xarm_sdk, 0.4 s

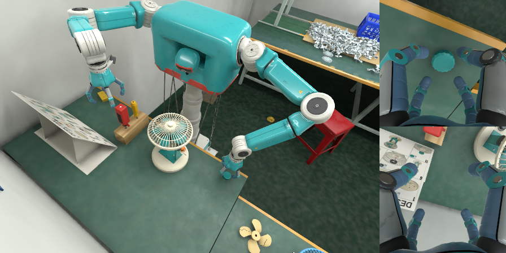R 493 -104 370, 0 0 -100, 43 90 0, 89, tips 0 -51 123, 52 0 123, 0 51 123, -51 0 123. L 313 406 46, 0 -1 -100, -90 43 0, 54, tips 0 34 123, 34 0 123, 0 -34 123, -33 0 123. Base. Camera 810 422 901, -56 -29 -78, -54 84 8
right.set_servo_cartesian([493.2, -103.6, 370.2, -180.0, 0.3, 154.8])
right.set_gripper_position(601)
right.move_thumb(0.0, -51.4, 123.0)
right.move_index(51.6, 0.0, 123.0)
right.move_middle(0.0, 51.3, 122.8)
right.move_ring(-51.3, 0.0, 122.9)
left.set_servo_cartesian([312.9, 405.6, 45.7, -179.9, -0.3, -115.6])
left.set_gripper_position(363)
left.move_thumb(0.0, 33.6, 123.1)
left.move_index(33.8, 0.0, 122.9)
left.move_middle(0.0, -33.7, 122.9)
left.move_ring(-33.4, 0.0, 122.8)
base.move(0.0, 0.0, 0.0)

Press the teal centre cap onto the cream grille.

right.set_servo_cartesian([493.3, -103.5, 370.1, -180.1, 0.3, 154.7])
right.set_gripper_position(605)
right.move_thumb(0.0, -51.6, 123.0)
right.move_index(52.1, 0.0, 122.9)
right.move_middle(0.0, 51.7, 122.6)
right.move_ring(-52.2, 0.0, 122.8)
left.set_servo_cartesian([322.1, 409.2, 20.2, -180.2, 0.0, -116.1])
left.set_gripper_position(365)
left.move_thumb(0.0, 33.8, 123.0)
left.move_index(33.4, 0.0, 123.0)
left.move_middle(0.0, -33.3, 123.4)
